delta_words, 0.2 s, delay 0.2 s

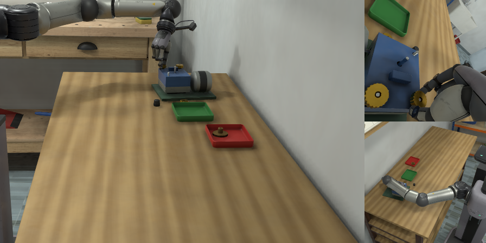R -47 460 1828, 2 100 0, -36 1 -93, 10, tips 11 25 104, 13 56 105, 5 38 53, -9 36 47. Base. Camera 549, 1 34 94, 100 -4 0

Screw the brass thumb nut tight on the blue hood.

R left 1 cw 4 tipleft 1 close 10t505511497i501489497m500500500r500500500 B500500500
